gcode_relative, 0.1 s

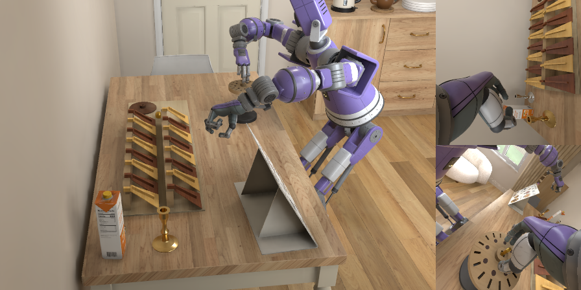R 307 -275 206, 2 1 -100, 28 96 1, 46, tips 15 16 125, 24 77 125, 6 78 125, -10 41 64. L 752 395 333, 56 30 -78, -56 83 -8, 9, tips 17 -29 107, 18 -64 107, 6 -43 75, -10 -40 66. Base. Camera 1341 1729 1147, -35 -79 -50, -91 41 1

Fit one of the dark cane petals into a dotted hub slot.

T1 G91 G1 X18.8 Y1.3 Z7.3 A-0.6 B-2.0 C-1.0 S46.1
T2 G91 G1 X0.0 Y0.0 Z0.0 A0.0 B0.0 C0.0 S10.1
